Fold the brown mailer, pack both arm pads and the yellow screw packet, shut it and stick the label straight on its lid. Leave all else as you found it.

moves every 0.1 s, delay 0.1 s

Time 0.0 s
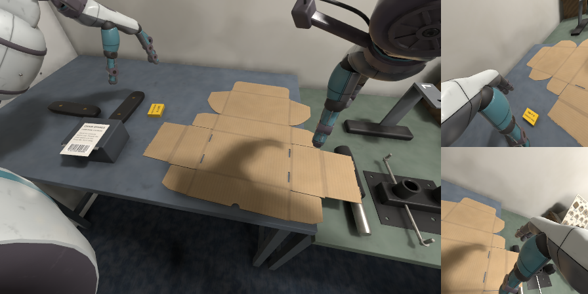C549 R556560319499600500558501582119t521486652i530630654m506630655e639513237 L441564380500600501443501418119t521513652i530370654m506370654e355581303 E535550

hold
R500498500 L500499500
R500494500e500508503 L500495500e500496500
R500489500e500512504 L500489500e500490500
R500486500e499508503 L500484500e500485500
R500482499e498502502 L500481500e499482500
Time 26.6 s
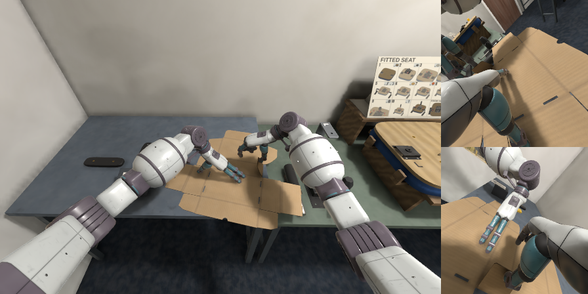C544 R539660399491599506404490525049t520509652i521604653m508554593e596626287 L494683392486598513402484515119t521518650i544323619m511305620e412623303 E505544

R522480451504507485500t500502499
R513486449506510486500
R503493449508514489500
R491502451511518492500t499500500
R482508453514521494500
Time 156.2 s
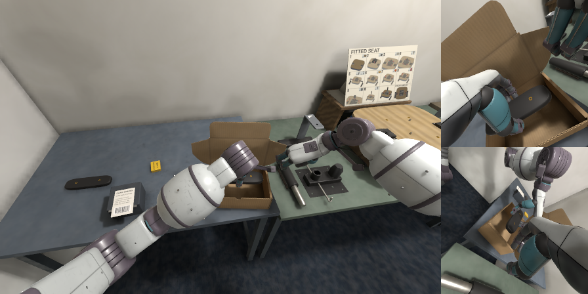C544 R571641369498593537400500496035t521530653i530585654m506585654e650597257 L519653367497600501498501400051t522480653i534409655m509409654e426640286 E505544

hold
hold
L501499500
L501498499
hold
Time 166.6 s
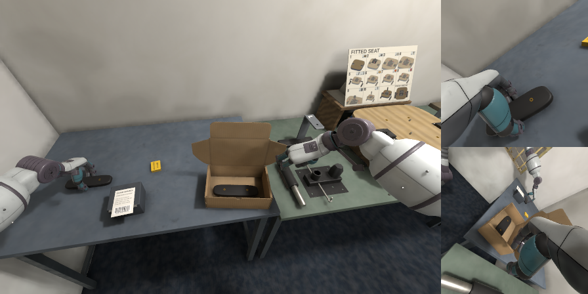C544 R571640369498593537400500496035t521530653i530585654m506585654e651597257 L348678380499600501515502401052t521483653i534411655m509411654e346600242 E505544

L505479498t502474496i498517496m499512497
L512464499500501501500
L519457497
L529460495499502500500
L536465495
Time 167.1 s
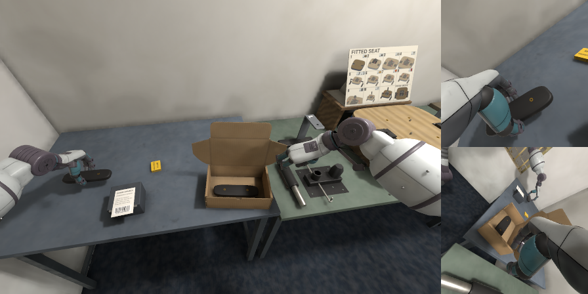C544 R571640369498593537400500496035t521530653i530585654m506585654e651597257 L354663379497600501514502401051t521483653i534412655m508411654e342593240 E505544

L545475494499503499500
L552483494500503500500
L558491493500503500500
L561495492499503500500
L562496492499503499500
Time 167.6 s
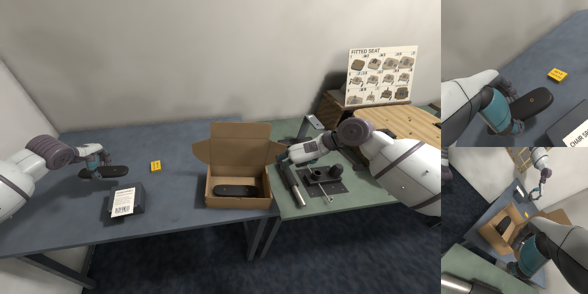C544 R571640369498593537400500496035t521530653i530585654m506585654e651597257 L380653376497600501509501400039t521476653i533418654m508416653e342593241 E505544

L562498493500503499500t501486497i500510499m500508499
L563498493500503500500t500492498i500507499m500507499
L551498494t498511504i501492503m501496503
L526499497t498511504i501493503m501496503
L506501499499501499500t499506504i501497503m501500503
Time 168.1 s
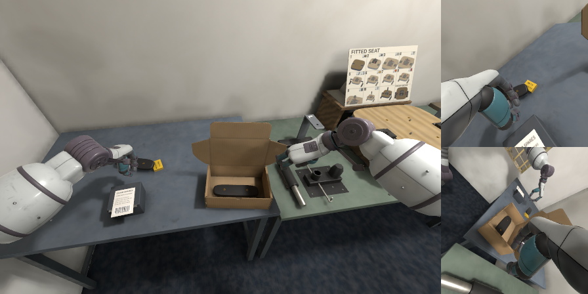C544 R571640369498593537400500496035t521530653i530585654m506585654e651597257 L410651372497600501505501400014t522460651i533427653m509424653e351606247 E505544

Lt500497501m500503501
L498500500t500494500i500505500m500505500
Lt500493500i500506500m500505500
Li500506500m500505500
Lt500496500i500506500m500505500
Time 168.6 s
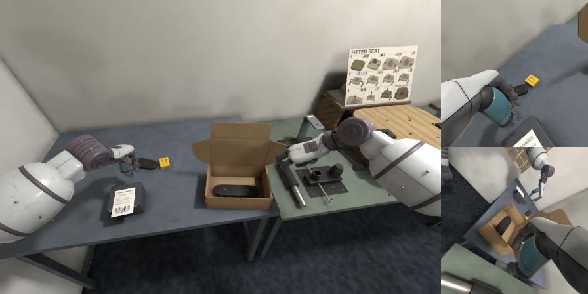C544 R571640369498593537400500496035t521530653i530585654m506585654e651597257 L410652372498600500504500400007t521457653i534431655m509428655e351606248 E505544

R500500500 Lt500499500i500500499m500499500
L498502506500501500500t500503500i500490500m500494500
L495505514500503500500t500507500i501484501m500490500
L493508520500504500500t500510500i500486500m500489500
L493509521500504500500t500511500i500490500m500489500
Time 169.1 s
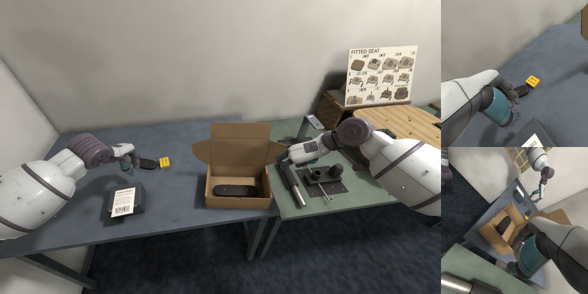C544 R571640369498593537400500496035t521530653i530585654m506585654e651597257 L409653376498600500501500400017t521460653i534422655m509423655e352607250 E505544

L493508521500504499500t500512500i500491499m500489500
L493508520500504499500t500512500i500490500m500489500
L493508520501504500500t500512500i500489500m500489500
L493508520501504500500t500511500i500489500m500489500
L493507520500504499500t500510500i500489500m500490500
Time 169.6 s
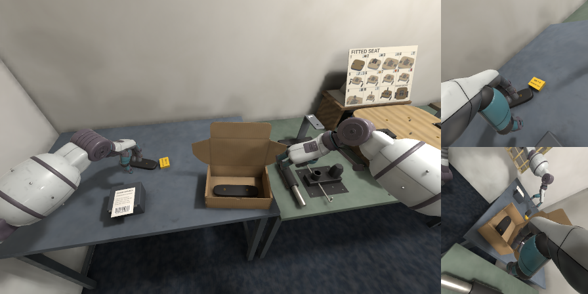C544 R571640369498593537400500496035t521530653i530585654m506585654e651597257 L405657387498600500494500400051t521478653i534407655m509406655e355608256 E505544

L493507521500504500500t500507500i500493500
L493508521500504500500
L493508520501504500500
L493508520501504499500
L493508520500504499500
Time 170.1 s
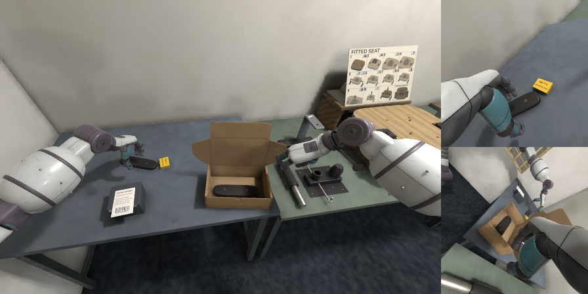C544 R571640369498593537400500496035t521530653i530585654m506585654e651597257 L401661398499600500487500401068t521486653i534398655m509398655e359609263 E505544

L493507521500504500500
L493507521501504500500
L493508520501505500500
L493508520500504500500
L495516515500503500500
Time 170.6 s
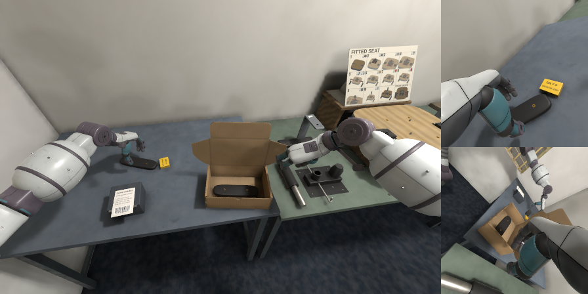C544 R571640369498593537400500496035t521530653i530585654m506585654e651597257 L397666408500600500478500402068t521486653i534398655m509398655e364610272 E505544

L498527506
L500532500
L500527499
L500516500
L500507500
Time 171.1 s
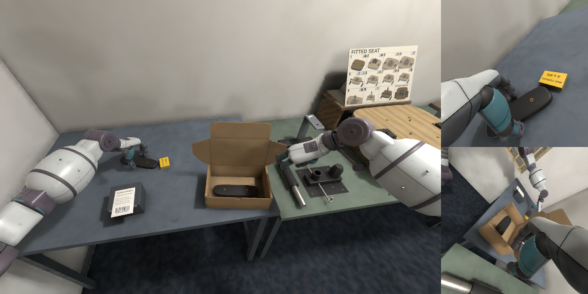C544 R571640369498593537400500496035t521530653i530585654m506585654e651597257 L396678411500600500477500403068t521486653i534398655m509398654e369614275 E505544

hold
L500503499
Lt500497500i500501500m500500501
Lt500494500i500504500m500504500
Lt500493500i500505500m500505500
Li500505500
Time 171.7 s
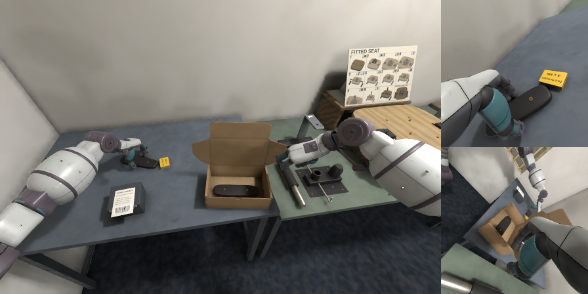C544 R571640369498593537400500496035t521530653i530585654m506585654e651597257 L396678412500600501477501403064t521484653i534400655m509399654e370614275 E505544

Li500505500m500505500
Lt500496500i500505500m500505500
Lt500496500i500505500m500505500
Lt500496500i500505500m500505500
Lt501500500i500506500m500499500
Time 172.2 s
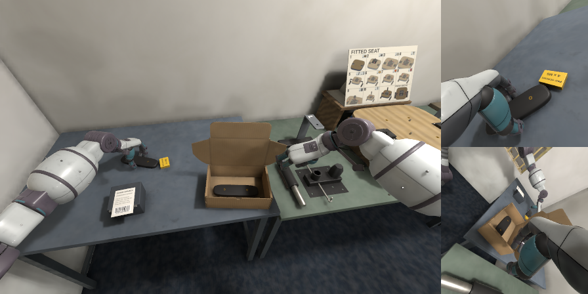C544 R571640369498593537400500496035t521530653i530585654m506585654e651597257 L396678412500600500477500403056t521482654i534405655m509407654e370614275 E505544

Li500506500m500499500
Li500506500
Lt501492499i499504499m500504499
Lt501482497i499507498m500508498
Lt502474495i498511497m499512497
Lt502475496i499512498
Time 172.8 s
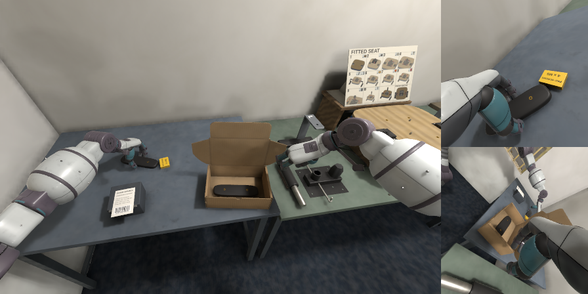C544 R571640369498593537400500496035t521530653i530585654m506585654e651597257 L396678411500600500477500403052t521480653i534407654m509408654e370614275 E505544

L500494499i499513498m499512497
L501482499m500512497
L504466496500499500500
L508456492500498500500
L515457485500497500500
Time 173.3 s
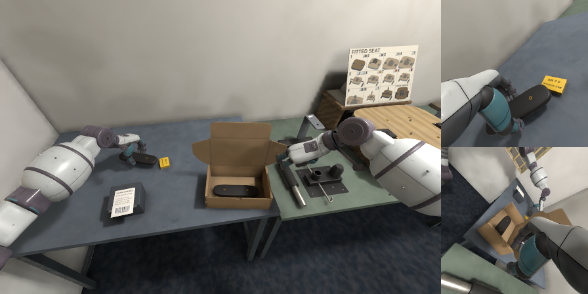C544 R571640369498593537400500496035t521530653i530585654m506585654e651597256 L398669410500600500478500403051t521480653i534408654m509408654e367612274 E505544

L520461480500497500500
L528471473499497500500
L534479467499496500500
L540488461499495500500
L543491459499495500500e496505484
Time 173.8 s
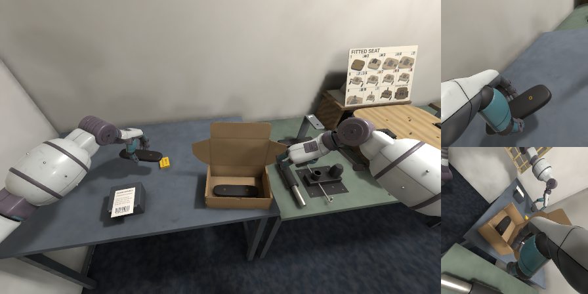C544 R571640369498593537400500496035t521530653i530585654m506585654e651597257 L412653397500600500484500401051t521480653i534408654m509408654e361609268 E505544

L545492458499495499500
L545493458500495500500
L546495460499495500500
L547495464499496500500
L551496471499497500500
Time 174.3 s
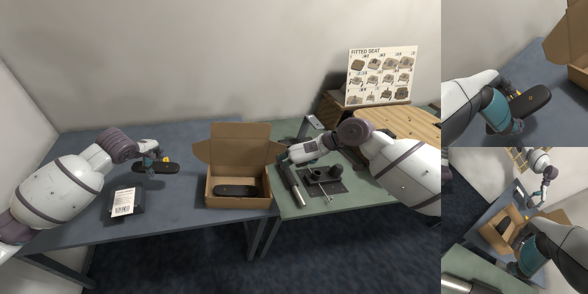C544 R571640369498593537400500496035t521530653i530585654m506585654e651597257 L435649375500600501494501400051t521480653i534408654m509408654e362615260 E505544

L554497477499497500500
L558499486
L560500493
L561501497
L562501499e546520527
